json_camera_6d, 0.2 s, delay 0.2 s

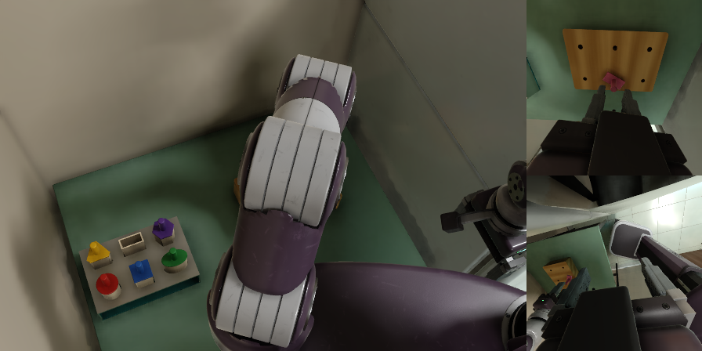R 337 115 937, -5 47 88, 35 83 -43, 94. L 72 20 1184, -5 48 88, 96 -21 17, 32. Base. Camera 1175, 5 -47 -88
{"right": {"position": [0.337, 0.115, 0.937], "rotation": [0.935, -0.286, 0.208, 0.350, 0.835, -0.426], "gripper": 0.094}, "left": {"position": [0.072, 0.020, 1.184], "rotation": [-0.266, -0.854, 0.447, 0.963, -0.210, 0.172], "gripper": 0.032}, "base": [0.000, 0.000, 0.000]}

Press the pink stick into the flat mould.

{"right": {"position": [0.338, 0.114, 0.938], "rotation": [0.935, -0.286, 0.208, 0.350, 0.834, -0.426], "gripper": 0.094}, "left": {"position": [0.070, 0.038, 1.218], "rotation": [-0.267, -0.854, 0.447, 0.962, -0.211, 0.172], "gripper": 0.032}, "base": [0.000, 0.000, 0.000]}
